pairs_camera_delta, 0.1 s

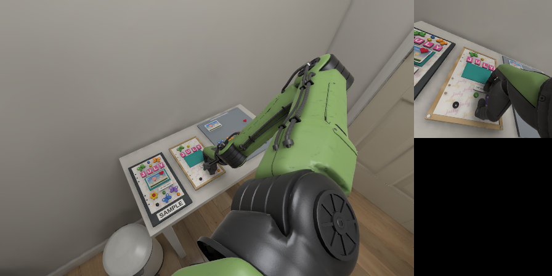R 4 120 725, -13 72 68, -34 -68 65, 12, tips 17 28 107, 17 66 108, 6 44 74, -10 40 66. Base. Head -51 48. Camera 625, 0 -67 -75

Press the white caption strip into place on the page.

position x=+0 y=-2 z=-1 rotation rx=+0.7 ry=+0.3 rz=+0.1 grip=+1 thumb thumb_x=+0 thumb_y=+0 thumb_z=+0 index index_x=+0 index_y=+0 index_z=+0 middle middle_x=+0 middle_y=+0 middle_z=+0 ring ring_x=+0 ring_y=+0 ring_z=+0 | base forward=+0 left=+0 turn_left=+0.0 | head pan=+0.1 tilt=+0.0
